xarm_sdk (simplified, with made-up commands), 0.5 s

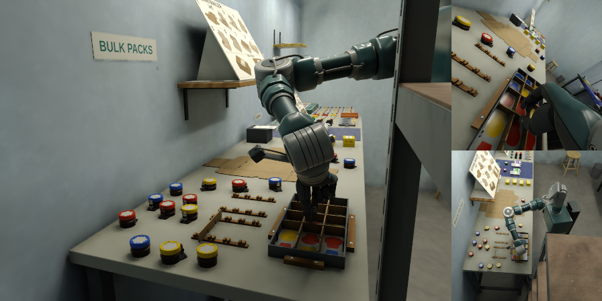R 326 32 53, -4 -13 -99, -29 -95 13, 11, tips 14 34 124, 23 60 126, 6 60 125, -10 41 60, -22 40 54. Base. Camera 427 739 367, 11 -97 -23, -99 -11 -3
arm.set_servo_cartesian([325.5, 32.1, 52.7, 172.3, 0.2, -17.0])
arm.set_gripper_position(100)
arm.move_thumb(14.4, 33.8, 123.8)
arm.move_index(23.1, 59.8, 125.6)
arm.move_middle(6.4, 60.4, 125.3)
arm.move_ring(-10.4, 41.3, 60.3)
arm.move_little(-21.8, 39.8, 54.3)
base.move(0.0, 0.0, 0.0)

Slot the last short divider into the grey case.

arm.set_servo_cartesian([421.7, 32.2, 66.5, 173.5, 0.2, 23.4])
arm.move_thumb(15.4, 33.8, 124.8)
arm.move_index(24.1, 59.9, 125.7)
arm.move_middle(6.4, 60.0, 125.3)
arm.move_ring(-10.3, 39.7, 65.7)
arm.move_little(-21.0, 39.5, 59.3)
base.move(0.1, 0.0, 0.0)
